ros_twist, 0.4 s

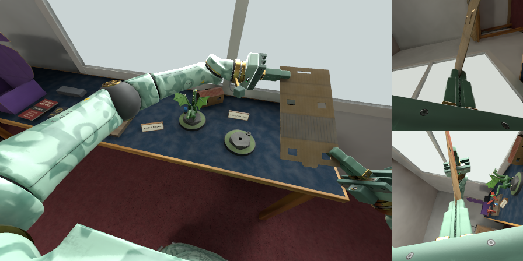R 447 -271 233, 51 81 28, 43 4 -90, 1. L 634 -136 322, 9 -100 -1, 41 5 -91, 0. Base. Camera 177 19 548, 62 16 -77, 25 -97 0

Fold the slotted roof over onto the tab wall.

right_twist: {linear: {x: -0.003, y: 0.001, z: 0.019}, angular: {x: -0.01, y: 0.30, z: -0.02}}
right_gripper: {position: 0.000}
left_twist: {linear: {x: 0.001, y: -0.001, z: -0.016}, angular: {x: 0.04, y: -0.46, z: -0.01}}
left_gripper: {position: 0.000}
cmd_vel: {linear: {x: 0.000, y: 0.000}, angular: {z: 0.000}}
